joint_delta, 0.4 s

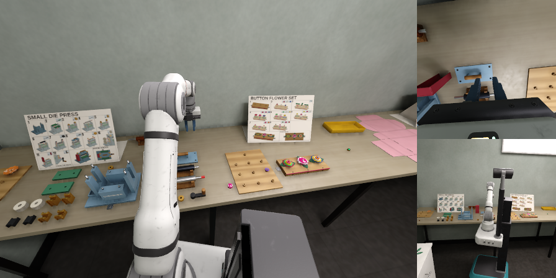R joints 84 37 75 0 68 -10, 124 -623 182, 0 1 -100, -96 -27 0, 26. Torso joints 442. Base. Head -82 39. Camera -66 65 684, 10 -77 -63, -99 -13 0

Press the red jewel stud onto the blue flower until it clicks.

R499501498500501501500 B580509579 E500500
